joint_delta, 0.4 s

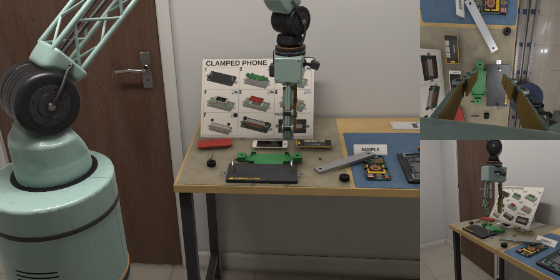R joints 46 44 107 -2 29 -128, 545 -539 149, -2 0 -100, -99 12 2, 77. Torso joints 220. Base. Camera -931 -530 801, 89 15 -42, 14 -99 -6

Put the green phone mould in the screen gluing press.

R474554477513459489500 B500500500
